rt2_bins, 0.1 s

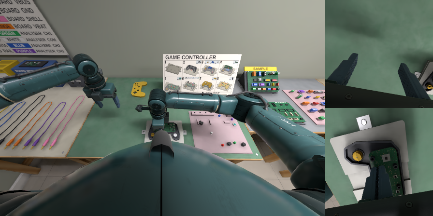R 370 13 43, 1 -1 -100, 100 -2 1, 2. L 446 256 129, 0 0 -100, -1 -100 0, 75. Base. Head 0 52. Camera 104 -1 534, 62 0 -78, -1 -100 0

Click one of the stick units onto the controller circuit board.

0 128 128 131 128 128 128 255 128 128 128 128 128 128 81 128 128 128 128 128
